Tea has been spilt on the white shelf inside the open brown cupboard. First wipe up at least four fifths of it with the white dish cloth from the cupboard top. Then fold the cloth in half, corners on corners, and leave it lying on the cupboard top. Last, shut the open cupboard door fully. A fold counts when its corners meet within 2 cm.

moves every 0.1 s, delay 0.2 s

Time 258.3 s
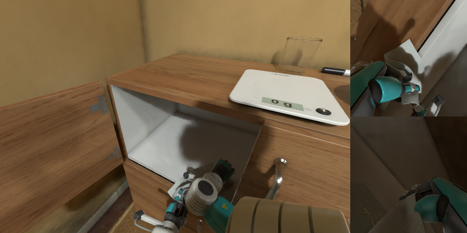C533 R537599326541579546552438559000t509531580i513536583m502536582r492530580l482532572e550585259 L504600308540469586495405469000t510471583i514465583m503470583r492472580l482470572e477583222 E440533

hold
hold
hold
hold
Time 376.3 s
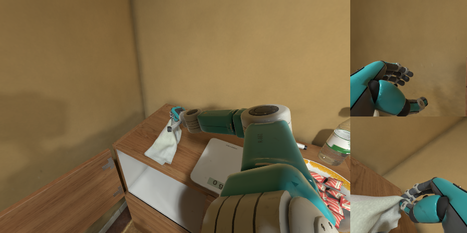C533 R499586375478585548465447577000t510531580i513539582m503540582r492535581l482537572e545546307 L409608219457547577587544522035t510491582i514447583m502446583r492446580l482445572e485589170 E440533

hold
hold
R501498497
hold
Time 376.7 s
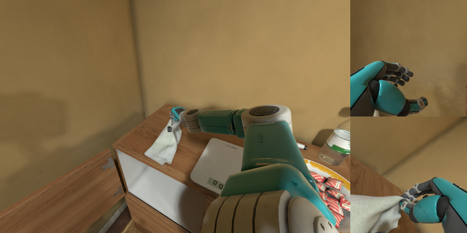C533 R499586375478585548465447577000t510531580i513539582m503540582r492535581l482537572e545546307 L409608219457547577587544522035t510491582i514447583m502446583r492446580l482445572e485589170 E440533

hold
R500498499
hold
R500496497501499500500
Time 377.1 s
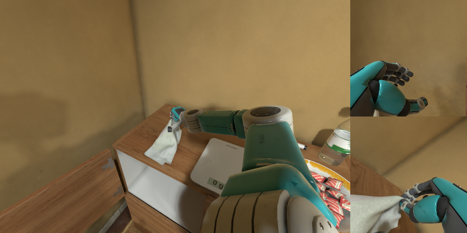C533 R499586375478585548466447577000t510531580i513539582m503540582r492535581l482537572e545546306 L409608219457547577587544522035t510491582i514447583m502446583r492446580l482445572e485589170 E440533

R500492494502498501500
R500488492503498501500
R501487491503498501500
R501487492503498501500
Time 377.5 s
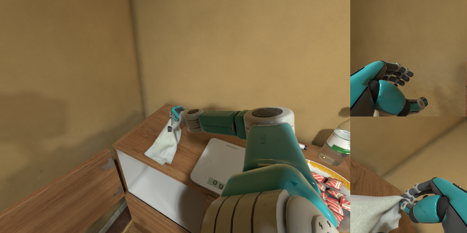C533 R499585374477584549465446576000t510531580i513539582m503540582r492535581l482537572e547547306 L409608219457547577587544522035t510491582i514447583m502446583r492446580l482445572e485589170 E440533

R500487492503497502500
R500489494
hold
hold
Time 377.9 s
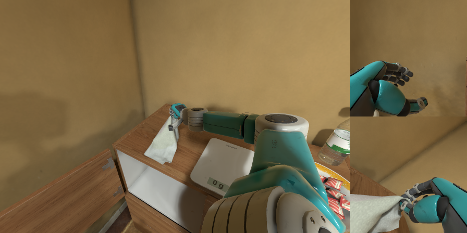C533 R498580371473581552463442573000t510531580i513539582m503540582r492535581l482537572e550549303 L409608219457547577587544522035t510491582i514447583m502446583r492446580l482445572e485589170 E440533

hold
hold
R494500502502500501500
R487502505504500502500
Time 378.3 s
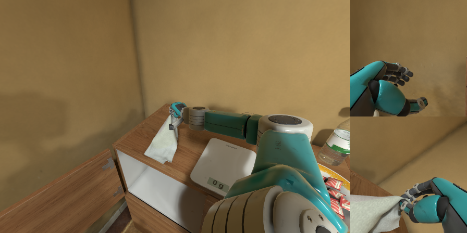C533 R498579371473581552463442572000t510531580i513539582m503540582r492535581l482537572e551549302 L409608219457547577587544522035t510491582i514447583m502446583r492446580l482445572e485589170 E440533

R485504507505500502500e484506509
R486505507505500502500
R487505508505500503500
R488507508504500503500
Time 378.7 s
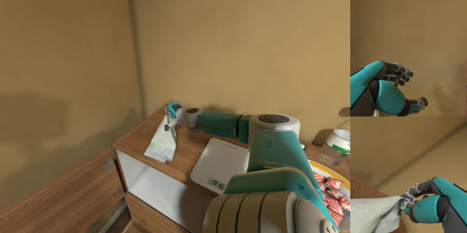C533 R494580374471578555464438570000t510531579i513539582m503540582r492535581l482537572e547550305 L409608219457547577587544522035t510491582i514447583m502446583r492446580l482445572e485589170 E440533

R487509507504500502500
R487509506504500502500
R491505503
hold
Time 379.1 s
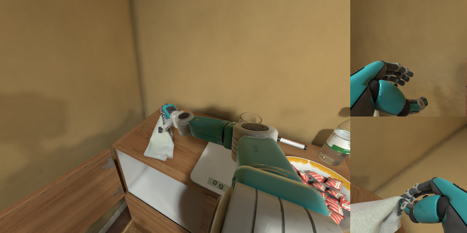C533 R488583378469573560467432565000t510531579i513539582m503540582r492535581l482537572e540557306 L409608219457547577587544522035t510491582i514447583m502446583r492446580l482445572e485589170 E440533

hold
R501499498
hold
R503497497
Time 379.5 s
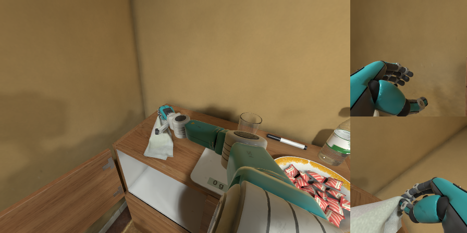C533 R486585379468572562467431564000t510531579i513539582m503540582r492535581l482537572e537561306 L409608218457547577587544522035t510491582i514447583m502446583r492446580l482445572e485589170 E440533

R511490493498502499500
R517486489496505498500
R516488487496504498500
R513491488496503498500
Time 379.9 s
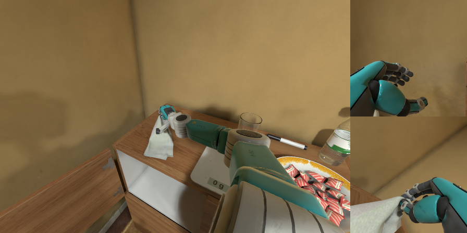C533 R488583378469573561468431565000t510531579i513539582m503540582r492535581l482537572e540558306 L409608219457547577587544522035t510491582i514447583m502446583r492446580l482445572e485589170 E440533

R514493488496503498500
R520495485495503498500
R528495484494503497500
R531496483494503497500
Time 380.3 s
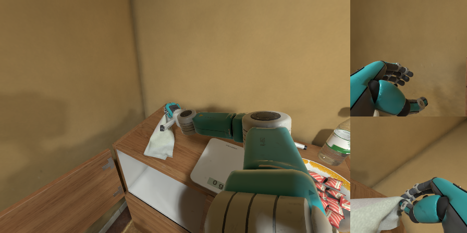C533 R494580374474577558470437571000t510531579i513539582m503540582r492535581l482537572e546549305 L409608219457547577587544522035t510491582i514447583m502446583r492446580l482445572e485589170 E440533

R531497483494504497500e521506480
R531497483494504497500e519507479
R531498483494503498500l500499500e518506478
R531499483493503498500e516505478
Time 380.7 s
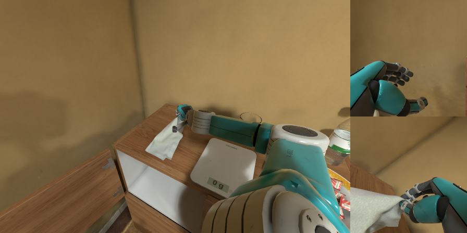C533 R506579367480583552471445578000t510531580i513539582m503540582r492535581l482537572e556552297 L409608219457547577587544522035t510491582i514447583m502446583r492446580l482445572e485589170 E440533

R528499484494503497500e512505481
R516499490e507503488
R505499496
hold
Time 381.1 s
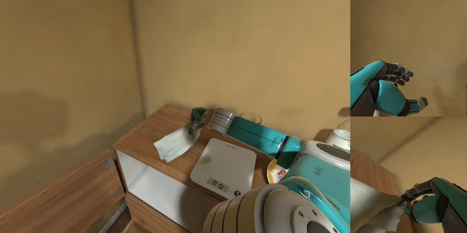C533 R519579360486589544473453584000t510531580i513539582m503540582r492535581l482536572e563555288 L409608219457547577587544522035t510491582i514447583m502446583r492446580l482445572e484589170 E440533

hold
hold
hold
R501500499499500500500
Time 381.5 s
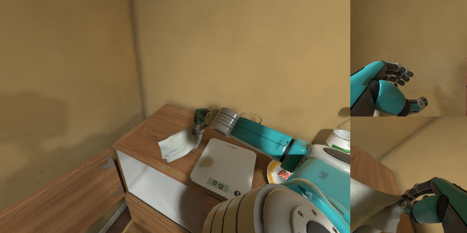C533 R520579359486589544473454585000t510531580i513539582m503540582r492535581l482536572e564555287 L409609219457547577587544522035t510491582i514447583m502446583r492446580l482445572e484589170 E440533

hold
hold
hold
hold
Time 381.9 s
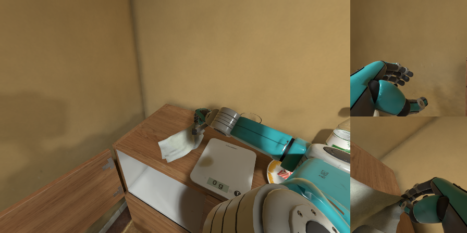C533 R520579359486589543473455585000t510530580i513539582m503540582r492535581l482536572e564555287 L409609219457547577587544522035t510491582i514447583m502446583r492446580l482445572e484589170 E440533

hold
hold
R500499499 L506496506499506504500
L513494513499513508500
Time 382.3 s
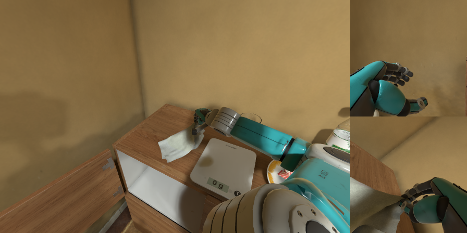C533 R520579359486589543473455585000t510530580i513539582m503540582r492535581l482536572e564555287 L409609219457547577587544522035t510491582i514447583m502446583r492446580l482445572e484589170 E440533

L516493515499516509500
L516493515498517509500
L516493516498517509500
L516493516499516509500
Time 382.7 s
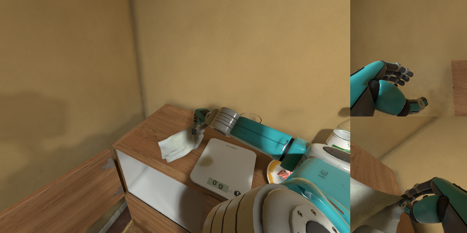C533 R520579359486589543473455585000t510530580i513539582m503540582r492535581l482536572e563555287 L414606223464545582585552508035t510491582i514447583m502446583r492446580l482445572e477584162 E440533

L516492516499516510500
L515492516498517510500
L515492516498517509500
L515492516499516509500
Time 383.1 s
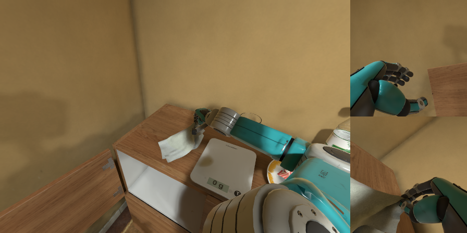C533 R520579359486589543473455585000t510530580i513539582m503540582r492535581l482536572e564555287 L421603231479543588576564487035t510491582i514447583m502446583r492446580l482445572e468580158 E440533

L516492516499516509500
L516492516498516509500
L515492517498517509500
L515492517499517509500m500501500
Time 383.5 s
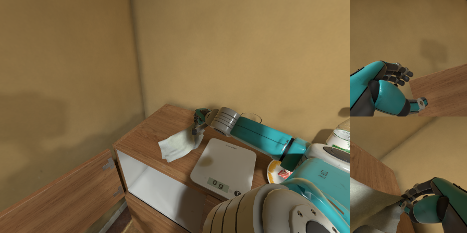C533 R520579359486589543473455585000t510530580i513539582m503540582r492535581l482536572e564555287 L428600239495543590561573469035t510491582i514447583m502446583r492446580l482445572e460577159 E440533

L515492516499516510500
L516492516498516510500
L516492517498516509500
L516492517499517509500
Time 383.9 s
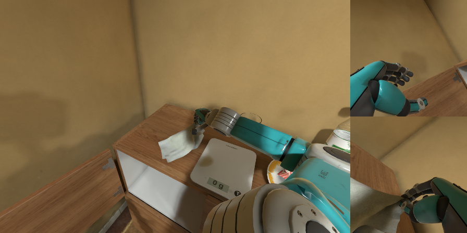C533 R520579359486589543473455585000t510530580i513539582m503540582r492535581l482536572e564555287 L435597246510546588541579454034t510491582i514447583m502447583r492446580l482445572e453575162 E440533

L516491516499517509500
L515491516498516509500
L515492517498516509500
L515492516499515509500
